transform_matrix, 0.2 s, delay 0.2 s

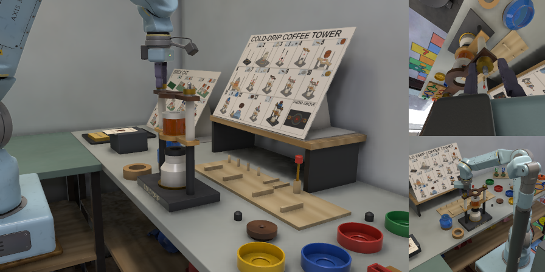R 479 46 1080, 0 1 -100, 62 78 1, 34. Camera 115 -840 1146, 48 85 -21, 87 -49 0
matrix: -0.781 0.625 0.002 0.479 0.625 0.781 0.006 0.046 0.002 0.006 -1.000 1.080; gripper: 0.034

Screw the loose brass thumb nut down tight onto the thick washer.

matrix: -0.781 0.625 0.002 0.480 0.625 0.781 0.006 0.047 0.002 0.006 -1.000 1.080; gripper: 0.019
